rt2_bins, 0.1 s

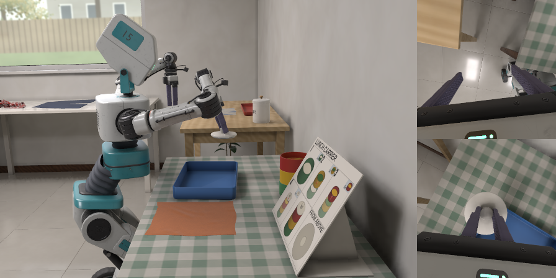R 477 -101 194, 34 1 -94, 0 -100 -1, 31. L 360 401 248, 0 0 -100, 0 -100 0, 128. Base. Camera -161 -1843 571, 30 93 -22, 95 -31 -3

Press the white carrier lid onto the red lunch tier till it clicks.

0 134 111 136 128 128 122 253 128 128 128 128 128 128 0 128 128 128
